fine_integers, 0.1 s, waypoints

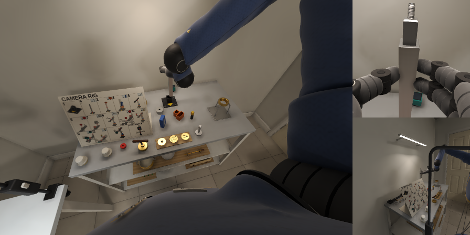R 778 -137 307, 95 3 -31, 3 -100 0, 19, tips 0 -27 176, 15 14 177, -15 14 178. Base. Camera 130 -22 659, 61 -13 -78, -22 -98 0
77800,-13666,30680,-25242,-390,-18418,1868,0,-2673,17574,1517,1449,17744,-1517,1441,17761,0,0,0

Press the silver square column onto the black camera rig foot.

78649,-12003,29843,-25135,-270,-18383,383,0,-308,16597,1517,-482,16906,-1517,-605,16866,-5,-4,-4
